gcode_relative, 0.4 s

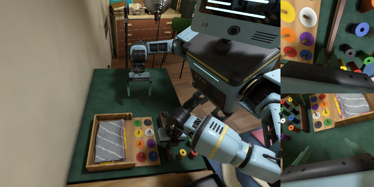R 491 -128 101, 20 53 -83, 93 -36 0, 110. L 489 171 31, 1 0 -100, -93 36 -1, 15. Base. Camera 760 344 643, -36 -61 -70, -89 45 6

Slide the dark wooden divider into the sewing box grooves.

T2 G91 G1 X0.0 Y-0.1 Z1.7 A0.0 B0.0 C0.0 S0.5
